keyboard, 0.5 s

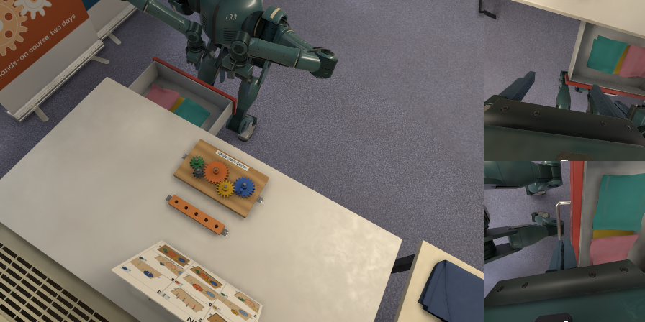R -140 1131 1020, 1 100 1, -33 2 -94, 2. L 29 989 803, -6 99 -9, -86 0 51, 108. Base. Camera 1955, 5 90 43, 100 -6 0

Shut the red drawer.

R> d4 f35 w7 i1 e10 x2 L> d29 r6 s2 k1
